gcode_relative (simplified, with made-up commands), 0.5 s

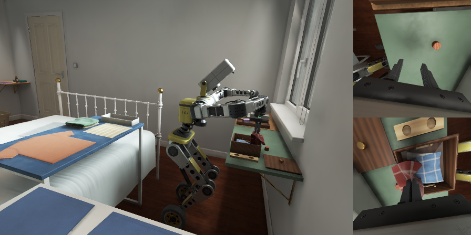R 430 -117 899, 0 0 -100, -100 3 0, 3. L 395 359 885, -2 -12 -99, 96 -27 1, 47. Base. Camera 315 -1432 1287, -30 92 -26, 94 33 6

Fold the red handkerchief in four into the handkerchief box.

T1 G91 G1 X-68.5 Y6.0 Z-65.8 A0.0 B0.0 C0.0 S5.2
T2 G91 G1 X85.0 Y18.0 Z-42.0 A6.4 B-1.0 C-19.1 S49.8
